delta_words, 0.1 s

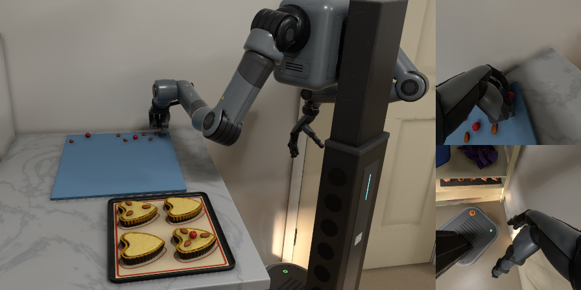R 365 650 1562, 37 84 -39, -75 52 41, 96, tips 17 -13 122, 29 106 123, 6 107 125, -18 107 121. L -184 597 1543, 1 100 0, 37 -1 -93, 4, tips 17 -31 107, 25 -58 109, 6 -43 70, -13 -41 61. Base. Camera 1432, 1 38 92, 100 -4 0

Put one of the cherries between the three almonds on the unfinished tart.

R right 0 L up 2 close 3t501498500i500502499m500500500r500500500 B500500500
